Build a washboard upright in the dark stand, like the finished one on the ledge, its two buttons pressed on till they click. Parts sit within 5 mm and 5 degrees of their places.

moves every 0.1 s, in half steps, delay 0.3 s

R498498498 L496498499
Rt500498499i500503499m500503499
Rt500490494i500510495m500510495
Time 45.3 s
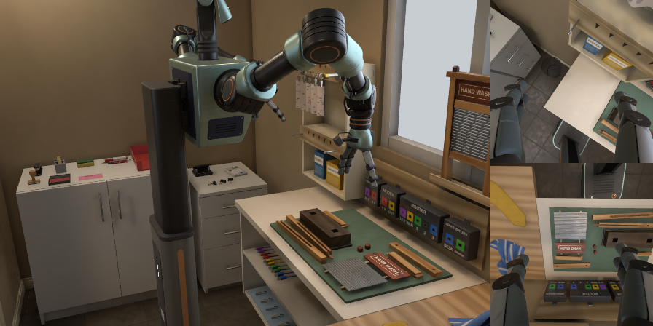C518 R579616572500600500460500592126t500425646i512574647m488574647e544514516 L520607744531590530577494437126t500575645i512426647m488426647e432523751

Rt500481487i500520488m500520488
Rt500477483i500524484m500524484
Rt500481485i500520486m500520486
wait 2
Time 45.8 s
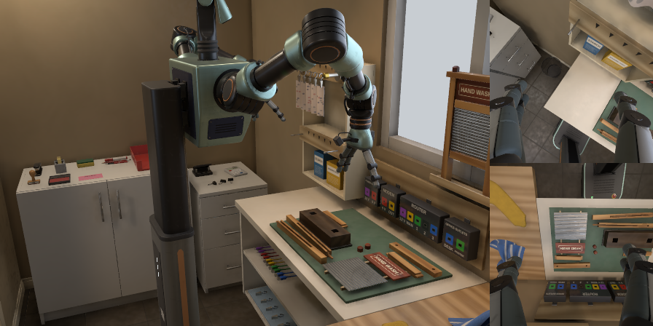C518 R579616572500600500460500592126t500409635i512590638m488590638e544514516 L520607744531590530577494437126t500575645i512426647m488426647e432523751

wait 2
R496498499
R495500503502500500500
R493502509506500501500
R490506515512500504500
R487508520515502506500
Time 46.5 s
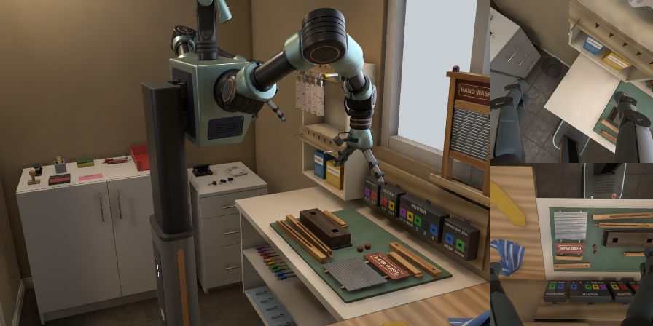C518 R579616572500600500460500592126t500398626i512602629m488602629e544513516 L520607744531590530577494437126t500575645i512426647m488426647e432523751

R486508526519502507500
R485508534523502507500
R482508540527502508500
R481506548533504509500
R483504552537506507500
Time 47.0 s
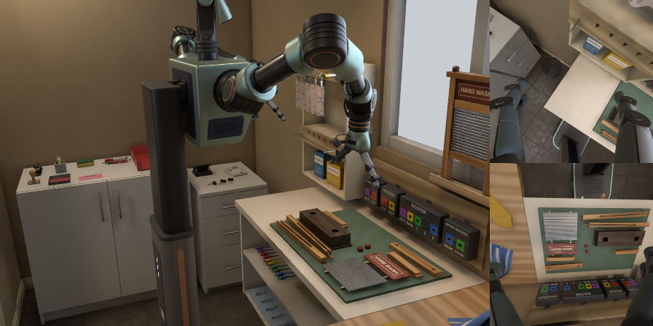C518 R577618578496599513461487591126t500398626i512602629m488602629e544518513 L520607744531590530577494437126t500575645i512426647m488426647e432523751

R484500556539508507500
R488494559541508508500
R491488563546512506500
R497484562548516507500
R502478559550518507500
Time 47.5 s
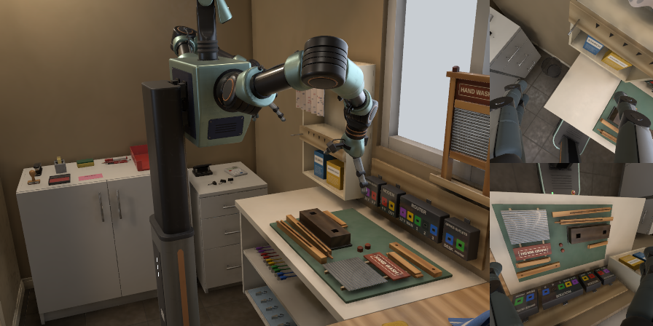C518 R573619593490590543467457584126t500398626i512602629m488602629e543530507 L520607744531590530577494437126t500575645i512426647m488426647e432523751

R508474556552520505500e479578475
R517470549550524503500e475582478
R525468542550530503500e472584480
R534468533548534505500e466588485
R539470524546538504500e461590489
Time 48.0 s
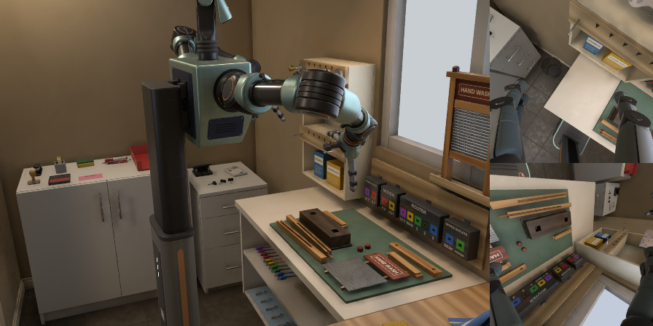C518 R574614609495562578482423561126t500398626i512602629m488602629e538550500 L520607744531590530577494437126t500575645i512426647m488426647e432523751

R545474510544542506500e460592495
R551480499541546508500e452592499
R555492485537550509500e449592505
R552504475533550513500
R549518466528550516500
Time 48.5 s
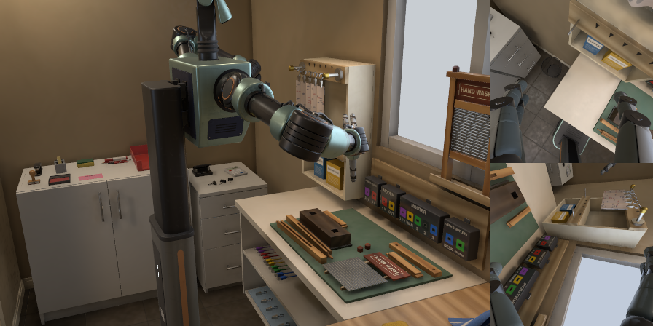C518 R586606616523527594501404527126t500398626i512602629m488602629e528573497 L520607744531590530577494437126t500575645i512426647m488426647e432523751

R544532460524550519500
R537546455519552525500
R527560453516550530500
R514574456513546534500
R502582458509542536500
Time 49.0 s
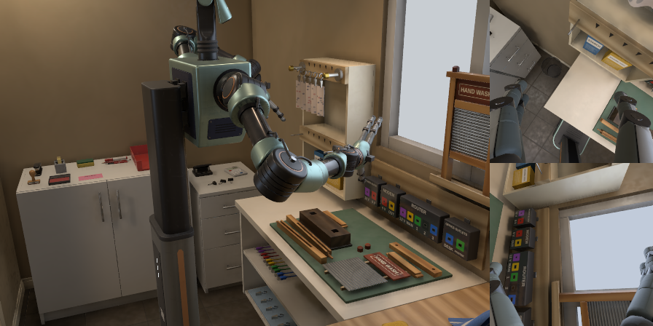C518 R600610608561510579520402496126t500398626i512602629m488602629e513595502 L520607744531590530577494437126t500575645i512426647m488426647e432523751

R487586466507538537500
R476592472502534541500
R464594481498528540500
R457592488489520537500
R454582494477510533500
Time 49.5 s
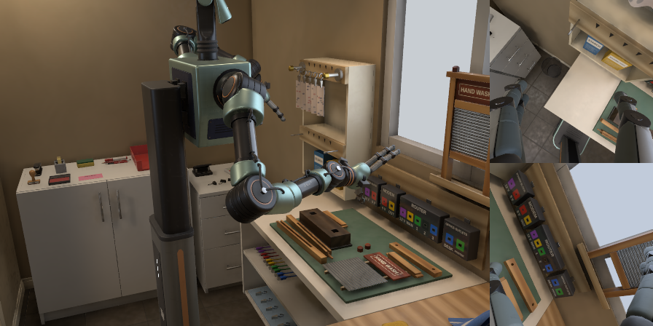C518 R602631598581526552544414475126t500398626i512602629m488602629e495612514 L520607744531590530577494437126t500575645i512426647m488426647e432523751

R458562496466500526500
R466542497461492517500
R475530494458486510500
R481520493458482508500
R483512490461480507500
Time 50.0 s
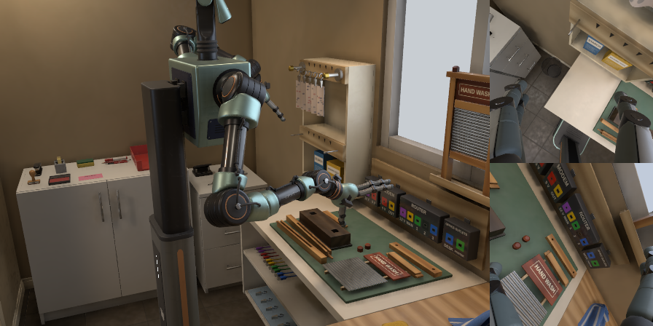C518 R592653595575556535564425483126t500398626i512602629m488602629e483621529 L520607745531590530577494437126t500575645i512426647m488426647e432523750

R488506488463480503500
R490502486465482503500
R492500487467482504500
R492500487471484502500
R494498487475486503500
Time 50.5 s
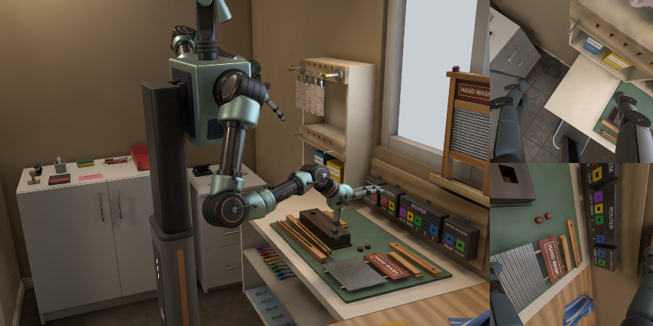C518 R587658593567571524568429520126t500398626i512602629m488602629e483624535 L520607745531590530577494437126t500575645i512426647m488426647e432523751

R493496489477488503500
R493496489482488501500
R493498491486490502500
R495498491488492502500
R497498494492496501500
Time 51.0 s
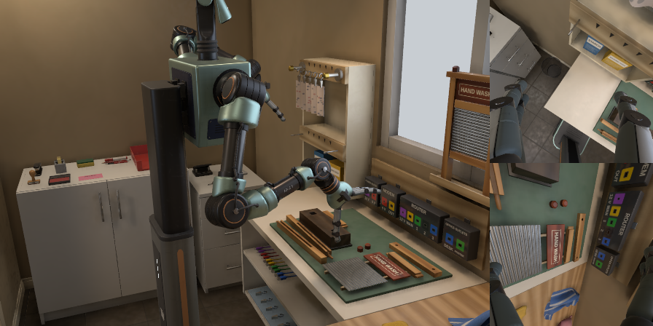C518 R585658590562577515565439545126t500398626i512602629m488602629e484626538 L520607745531590530577494437126t500575645i512426647m488426647e432523751

R499498496494498499500
R498498498498498500500
hold
hold
hold
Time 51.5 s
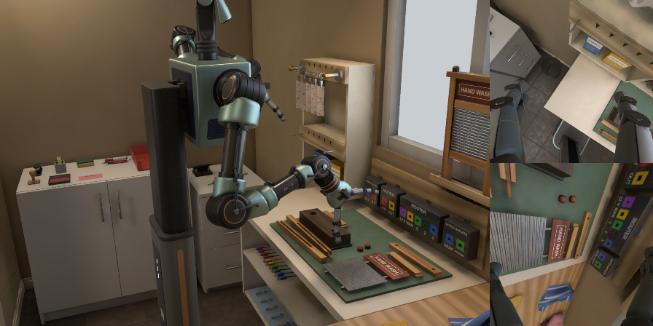C518 R585658589560579511563444554126t500398626i512602629m488602629e484626539 L520607745531590530577494437126t500575645i512426647m488426647e432523751

hold
hold
R496498497
hold
L498498498
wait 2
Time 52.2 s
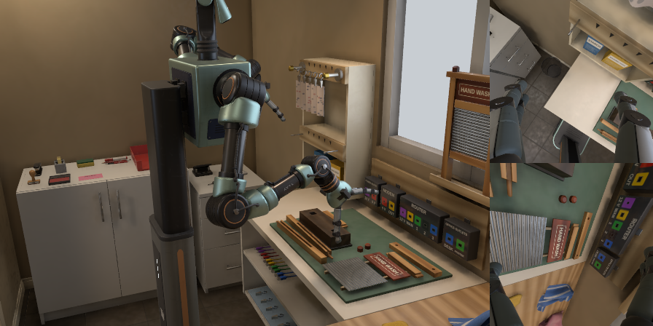C518 R584657589560579512563444554126t500398626i512602629m488602629e484626539 L520607745531590530577494437126t500575645i512426647m488426647e432523751

hold
L499498496498500500500
L499502492496498499500
R498498498 L500504488490494497500
L500508482484492496500
L503510476478490495500
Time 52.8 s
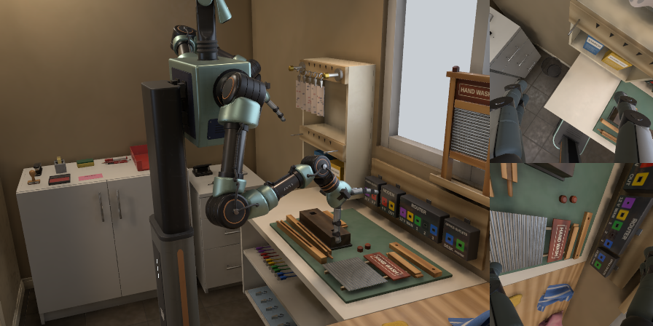C518 R584657589560579512563444554126t500398626i512602629m488602629e484626539 L520607744531590529577493437126t500575645i512426647m488426647e433522750

L504512472475488492500
L507512465469484492500
L510512459465482491500
L514510456459478490500
L519506450453476489500
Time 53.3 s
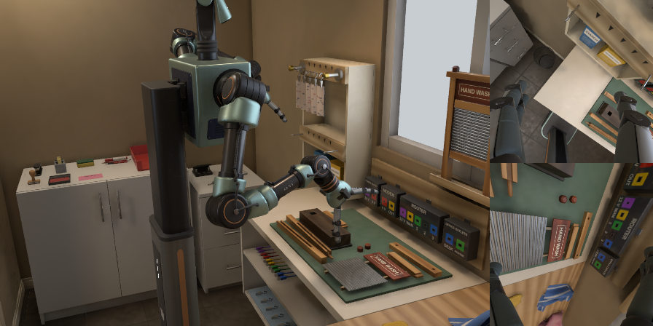C518 R584657588560579512563444554126t500398626i512602629m488602629e484626538 L521610739534593516582479447126t500575645i512426647m488426647e430530753

L522502446449474489500
L524496445445472488500
L530490444439468488500e487564506
L536480446433466489500e486556502
L539472451431464488500e488562500
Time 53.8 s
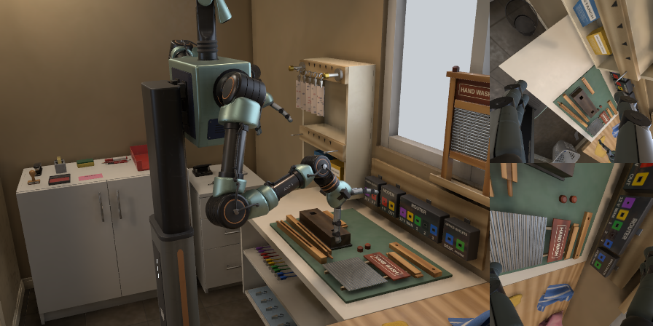C518 R584657588560579512563444554126t500398626i512602629m488602629e484626538 L526612726542590486587456478126t500575645i512426647m488426647e427542754

L543464455427462488500e488576498
L547456466423460489500e485580490
L548450476421462487500
L547446484424464483500
L546446488431468476500
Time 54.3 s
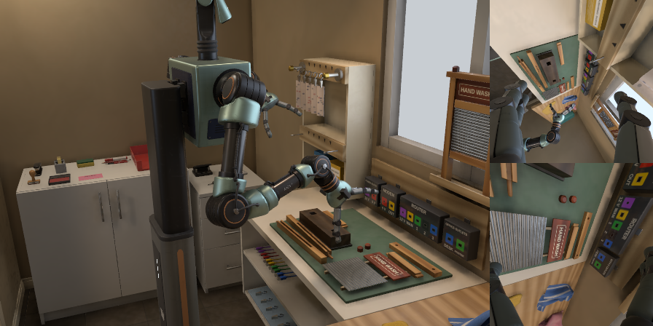C518 R584657588560579512563444554126t500398626i512602629m488602629e484626539 L537605713560564453580453538126t500575645i512426647m488426647e424559754

L539454493446470468500
L533458498461470462500
L524464503474466458500
L514468512483462459500
L507476523487454466500
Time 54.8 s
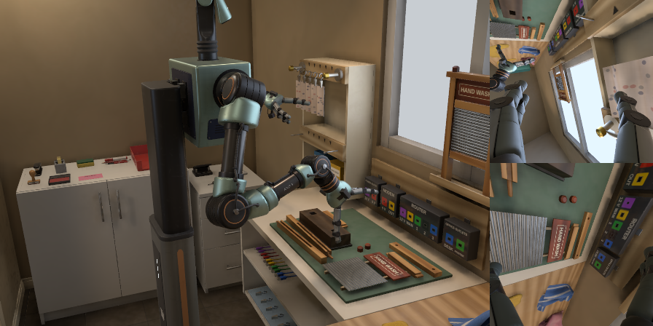C518 R584657589560579512563444554126t500398626i512602629m488602629e484626538 L550591710584518449554476581126t500575645i512426647m488426647e421582747

L499486536487450474500
Re499498504 L492498545489444480500e483582421
L483510550489442488500
L475528553488442498500
R500494500500500500500 L467538552487442508500
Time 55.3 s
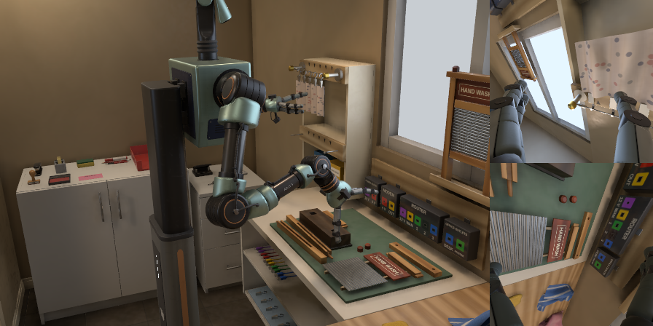C518 R584657588560579511563444554126t500398626i512602629m488602629e484625539 L553584718598484485511479597126t500575645i512426647m488426647e416603730

L457554551487444518500
L453570550488446527500
L454588552489450537500
L467602552489458547500
L484608546491470553500
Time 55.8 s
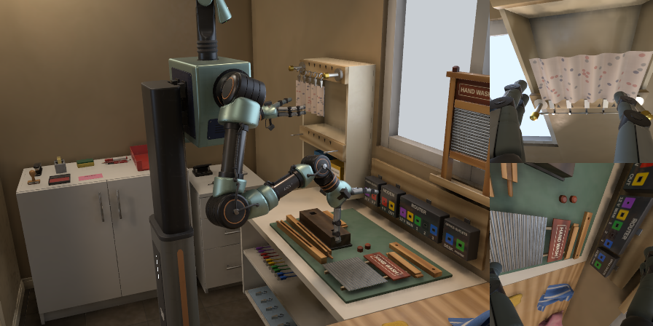C518 R584657588560579511563444554126t500398626i512602629m488602629e484626539 L545595733593491537463487592126t500575645i512426647m488426647e413618707

L498614542492480555500
L508608531492492555500
L512602518490500555500
L513594506489508553500
L515586494487514551500
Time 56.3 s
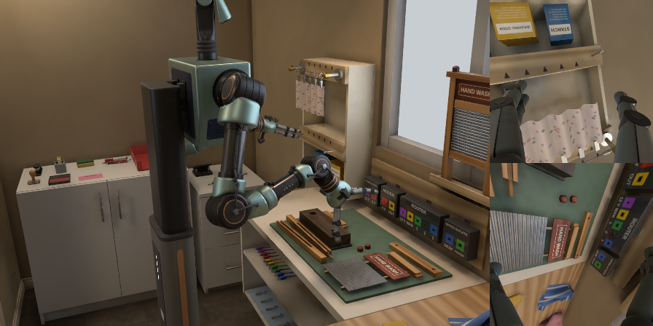C518 R584657588560579511563444554126t500398626i512602629m488602629e484626539 L539624745573531561446472579126t500575645i512426647m488426647e423627695

L517578482487520547500
L518568472486524542500
L519562466482530540500
L519550462483532534500
L518540458484532530500
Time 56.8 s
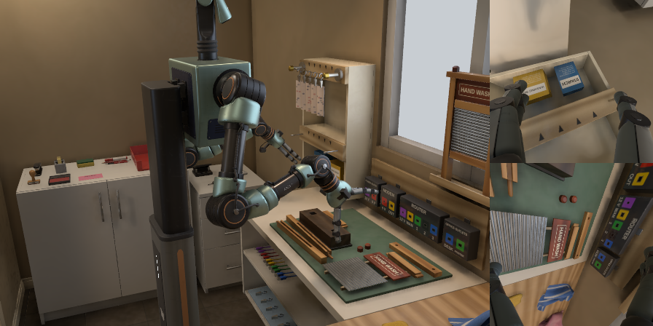C518 R584657588560579511563444554126t500398626i512602629m488602629e484626539 L543648744557567548471461587126t500575645i512426647m488426647e439631693

L516532454484534526500
R498498498 L516526454483534524500
L514520454483534520500
L514514456486532516500
L512508459486530512500
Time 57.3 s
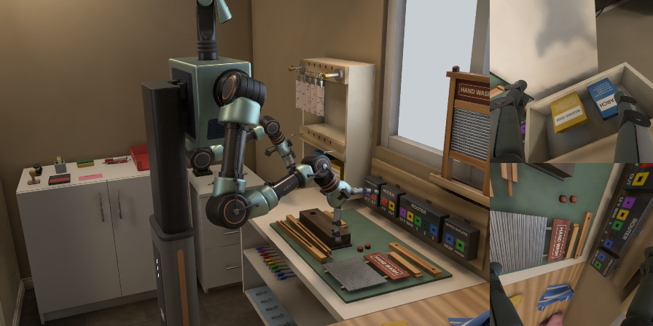C518 R584657588560579511563444554126t500398626i512602629m488602629e484626539 L548661733545587522508471595126t500575645i512426647m488426647e451632693

L509504463488528511500
L508502469489524507500
L506500473491520505500
L505498478494518503500
L502498482494514503500
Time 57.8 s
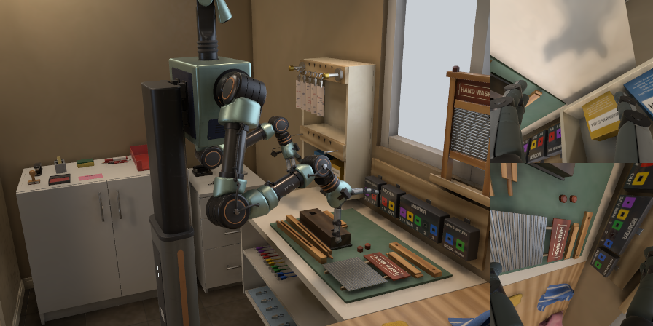C518 R585657588560579511563444554126t500398626i512602629m488602629e484626539 L551664722536593500537486592126t500575645i512426647m488426647e460631693

L502498488496508501500
L499498494498504502500
hold
hold
hold
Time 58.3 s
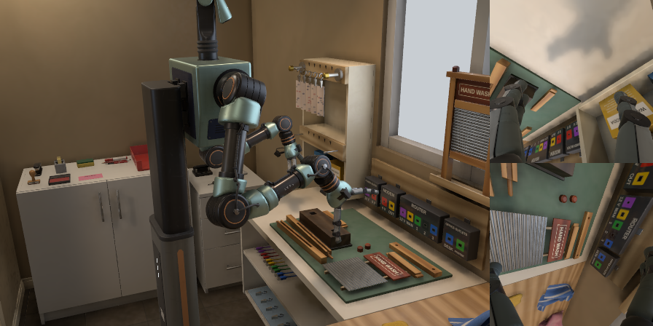C518 R585657588560579511563444554126t500398626i512602629m488602629e484626539 L553664717533594491548492587126t500575645i512426647m488426647e463631693

hold
hold
L496498499
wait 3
Rt500506505i500493504m500493504 L498516500t500494500i500506500m500506500
R496498499t500512510i500487508m500487508 L498534500t500488500i500512500m500512500
Rt500512510i500487509m500487509 L498542500500502500500t500488500i500512500m500512500
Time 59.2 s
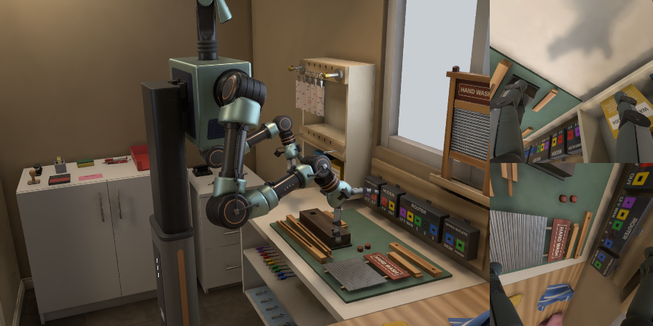C518 R585657588560579511563444554126t500398626i512602629m488602629e484626539 L552664717533594491548492587126t500575645i512426647m488426647e463631693

Rt500513510i500488508m500488508 L498538500t500490500i500511500m500511500
Rt500513509i500489507m500489507 L498524500t500493500i500511500m500511500
Rt500505503i500495503m500495503 Lt500495500i500511500m500511500
Rt500516507i500485506m500485506 Lt500495500i500511500m500511500
Rt500501501i500498502m500498502 Lt500494500i500511500m500511500
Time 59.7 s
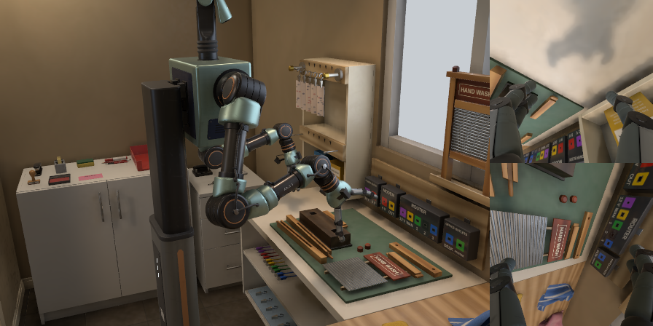C518 R584657588560579511563444554126t500414639i512585640m488585640e484626539 L552673717532594490549492587101t500560646i512442647m488442647e461631692

Rt500515506i500489505m500489505 Lt500493500i500511500m500511500
Rt500496499i500502500m500502500 Lt500492500i500511500m500511500
Rt500508503i500493503m500493503 Lt500491500i500512500m500512500 B497499495
Rt500494498i500504499m500504499 Lt500491500i500512500m500512500 B491498485
Rt500496498 Lt500491500i500512500m500512500 B482497471
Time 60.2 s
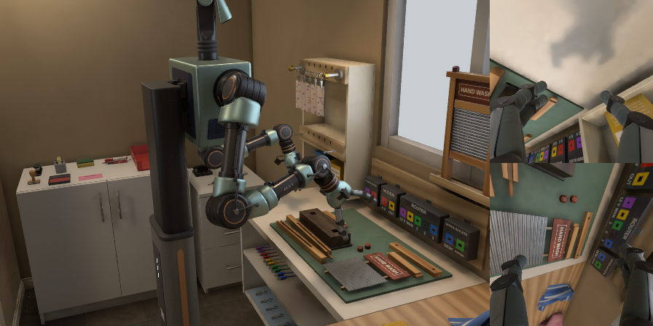C518 R584657588560579511563444554126t500426645i512575645m488575645e484626539 L552674717532594490549492587076t500551646i512459647m488459647e461631692

Lt500491500i500512500m500512500 B473497458
R492496495 Lt500489500i500506500m500506500 B464496445
Lt500488500i500505500m500505500 B458495435
Lt500487500 B454494428
Lt500494498i500506498m500506498 B453494425
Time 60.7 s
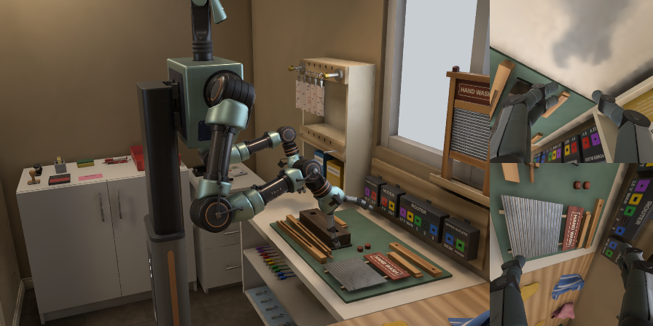C518 R571657569561579504569444546126t500421643i512579644m488579644e465626531 L555674700531594486559492580046t500537646i512475647m488475647e460631686

Lt500498500i500501500m500501500 B451495421
Lt500494498i500504499m500504499 B453495424
Lt500484495i500510497m500510497 B454495427
Lt500497500i500499500m500499500 B459495435
B464496443
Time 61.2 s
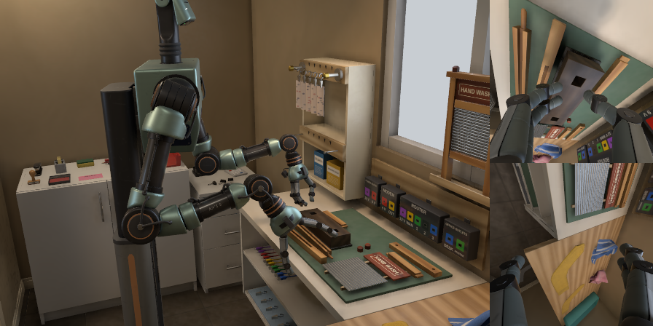C518 R532657528560579488579444526126t500420642i512579644m488579644e420626521 L551673660526594479578492562031t500527645i512479646m488479646e457631671

B472496455
B481497469
B490498483
hold
hold
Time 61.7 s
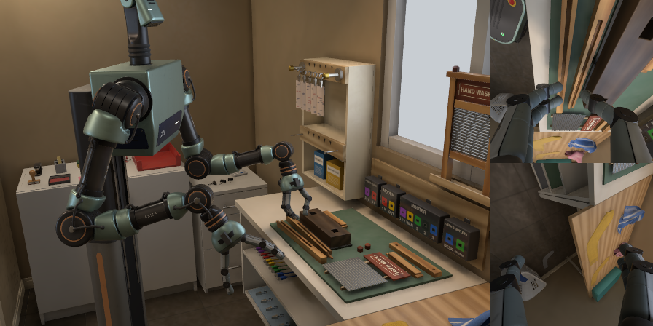C518 R498657508557579477582444511126t500420642i512579644m488579644e388626521 L542673634522594474588491546028t500523645i512478646m488478646e452631662

hold
hold
hold
hold
L502504477494508505500
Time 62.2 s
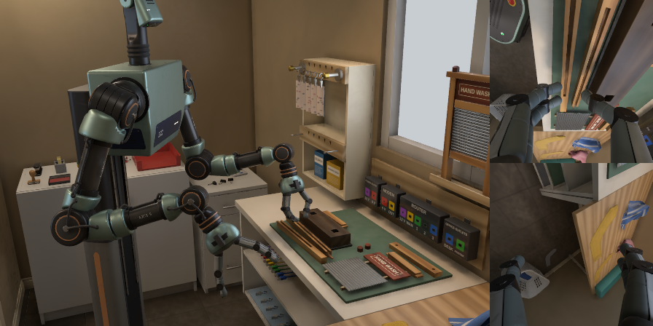C518 R498657507556579476583444510126t500420642i512579644m488579644e386626522 L543674632522594474589492545028t500523645i512478646m488478646e452631662

L510512455487514511500
L510518462489510510500
L504520485
R498498501 L497518499
L494514501
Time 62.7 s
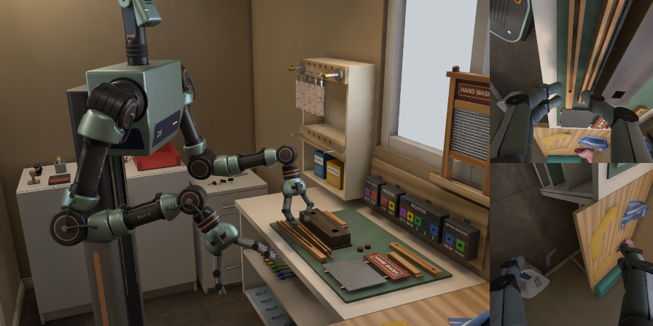C518 R497657507556579476582444510126t500420642i512579644m488579644e386626522 L543676626515593467592499540028t500523645i512478646m488478646e457630659

L496510502
L498506501
hold
hold
hold
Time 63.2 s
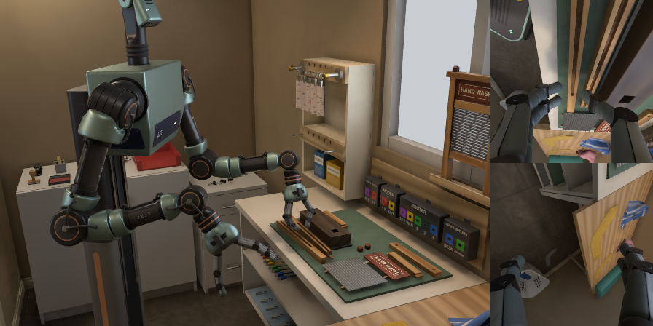C518 R497657507556579476582444510126t500420642i512579644m488579644e386626522 L543680626515593467592500540028t500523645i512478646m488478646e456630658

hold
L498504501
L498512501
L500524500
L500532500
L498534501
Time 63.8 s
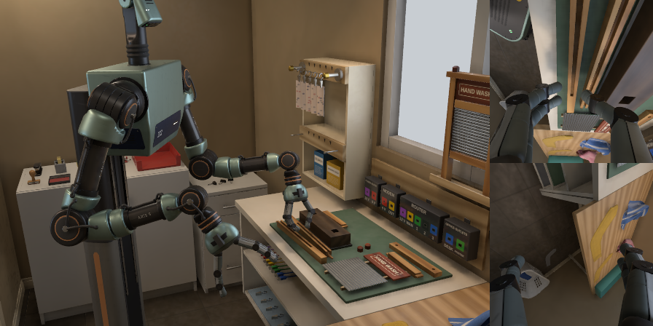C518 R497657507556579476582444510126t500420642i512579644m488579644e386626522 L543681626515593467592500540028t500523645i512478646m488478646e456630658

L498530501
L496528500
L492520497
L485512496
L480504494
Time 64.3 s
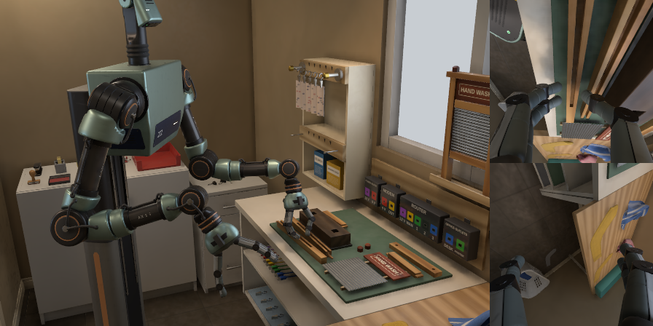C518 R497657507556579476582444510126t500420642i512579644m488579644e386626522 L543689625514593467592500540028t500523645i512478646m488478646e456630658

L482502495
L492500497
L497506499
L501510502t500499500
L504510503
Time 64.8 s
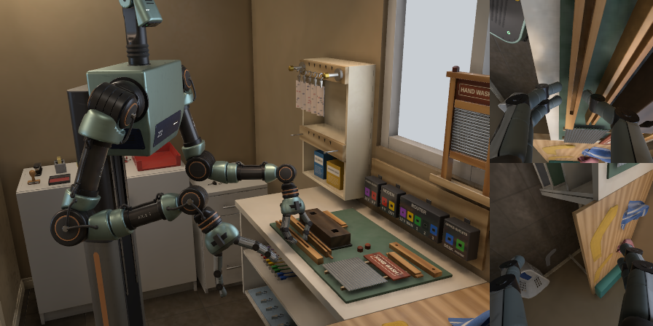C518 R497657507556579476582444510126t500420642i512579644m488579644e386626522 L540691624515593467592499540029t500524645i512478646m488478646e453631657

Lt500498500
L500502500
hold
L498498501
Lt500501500
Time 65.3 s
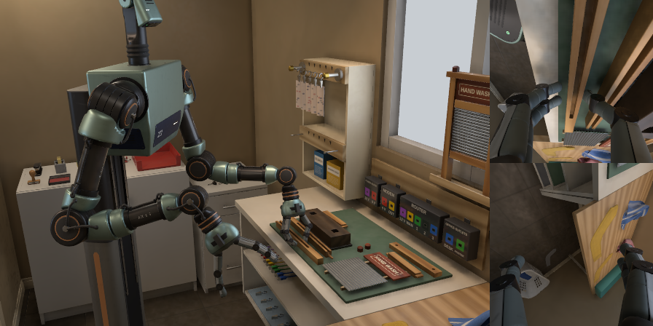C518 R497657507556579476582444510126t500420642i512579644m488579644e386626522 L541694624515593467592500540029t500524646i512478646m488478646e454631657

L499498503500502500500t500501500
L501498502500504500500
L504498503500506500500t500495500i500503500m500503500
L504498503500506500500i500504500m500504500
Lt500495500
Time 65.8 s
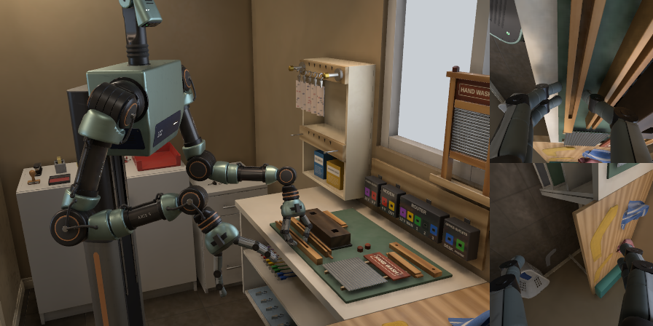C518 R497657507556579476582444510126t500420642i512579644m488579644e386626522 L541694624514593467592500538029t500524646i512478646m488478646e455631657

Lt500495500i500504500m500504500
Lt500495500i500499500m500504500
Lt500493498i500505499m500504499
Lt500479490i500516494m500516494
Lt500467479i500527487m500526487
L498496501t500464476i500530485m500530485
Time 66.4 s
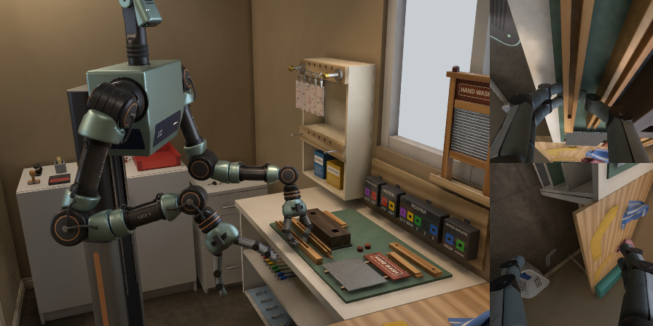C518 R497657507556579476582444510126t500420642i512579644m488579644e386626522 L542694625513593466593500536019t500517646i512481646m488482647e456631657

L498486501i500531485m500531485
L498472501
L498450501500498500500t500466478
L499432498498496501500
L501434493495486503500
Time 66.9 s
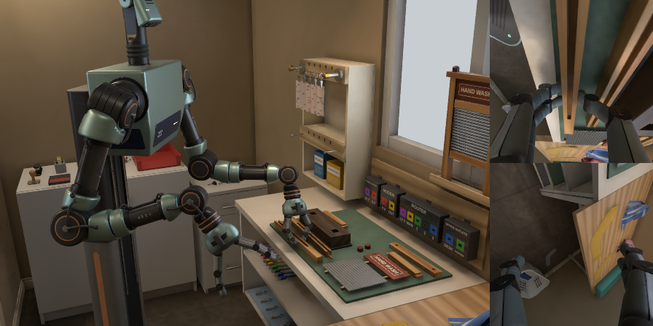C518 R497657507556579476582444510126t500420642i512579644m488579644e386626522 L542691625513593466593500536015t500514644i512482646m488482646e455631657

L503448488487474506500
L505466482480460510500
L508480480474448515500
L512486483470442521500
L514484489468442526500
